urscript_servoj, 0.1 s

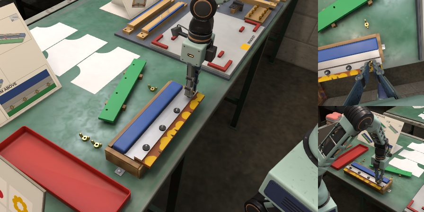R joints 33 35 42 118 -36 41 13, 451 16 915, -1 0 -100, 34 -94 0, 14. Torso joints 386. Base. Camera 11 571 1520, 51 -49 -70, -65 -75 5
servoj([0.5702, 0.6052, 0.7371, 2.0604, -0.6208, 0.7152, 0.2206])
rq_move(229)
set_torso([0.386])
set_base([0.000, 0.000, 0.0000])

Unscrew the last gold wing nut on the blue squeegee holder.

servoj([0.6540, 0.6521, 0.8445, 2.0580, -0.7132, 0.7566, -0.2099])
rq_move(255)
